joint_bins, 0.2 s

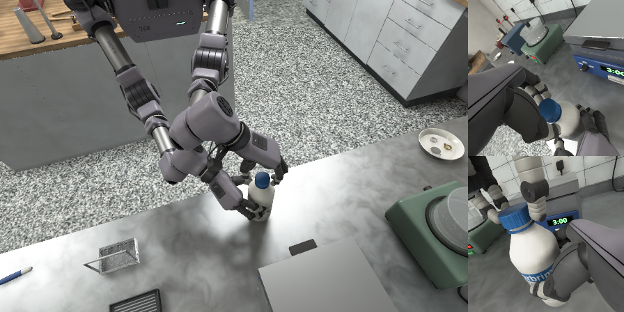R joints 45 -19 45 -150 42 -165, 690 170 990, 3 81 -59, 100 -4 0, 64, tips 15 12 124, 24 91 127, 5 90 125, -12 43 56, -28 40 51. L joints 68 -19 37 -45 -102 78, 694 172 1092, 0 0 -100, -30 -95 0, 45, tips 15 -16 125, 23 -76 125, 5 -77 125, -11 -40 66, -27 -37 59. Torso joints 461. Base. Camera 1001 50 1634, -58 11 -81, 23 97 -3

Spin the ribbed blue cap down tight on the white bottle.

128 128 128 128 128 128 129 128 128 128 128 128 128 128 128 128 128 128 128 128 128 128 149 130 86 138 123 172 120 128 128 128 128 128 128 128 128 128 128 128 128 128 128 128 128 128 128 128
